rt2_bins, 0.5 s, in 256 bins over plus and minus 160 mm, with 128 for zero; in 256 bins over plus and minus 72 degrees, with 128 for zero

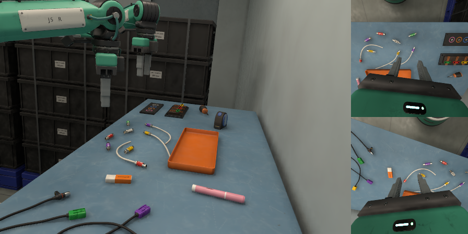R 697 -125 177, -1 0 -100, -45 89 1, 45. L 703 198 215, -1 0 -100, 18 98 0, 45. Camera 996 -800 349, -15 95 -27, 98 18 8

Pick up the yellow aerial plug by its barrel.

0 150 183 76 128 128 188 202 158 84 60 128 127 105 201
